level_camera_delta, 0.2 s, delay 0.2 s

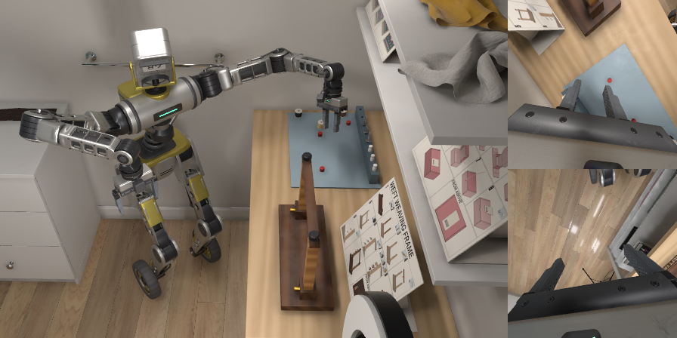R -365 1165 1098, 0 100 0, 79 0 61, 110. L 287 1171 1485, 2 95 -31, -64 25 73, 42. Base. Camera 1437, 0 68 73, 100 0 0

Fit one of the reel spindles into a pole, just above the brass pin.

R500500500 L534518535487466505500 B500500500
